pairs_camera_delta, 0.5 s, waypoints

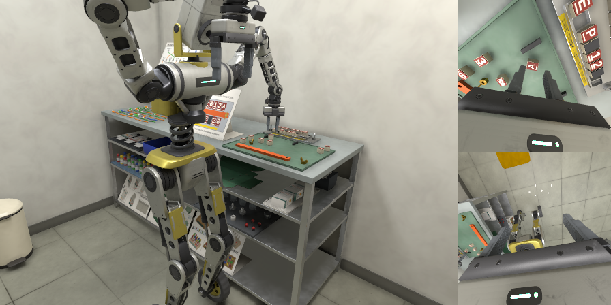R 10 -196 726, -2 94 34, -64 24 -73, 110. L 238 -135 1598, -2 94 33, 100 -1 10, 37. Base. Camera 1326, 2 -94 -34

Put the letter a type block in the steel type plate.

R: position x=+0 y=+0 z=+0 | L: position x=-6 y=+37 z=+12 rotation rx=+0.1 ry=-1.7 rz=-0.6 | base forward=+0 left=+0 turn_left=+0.0
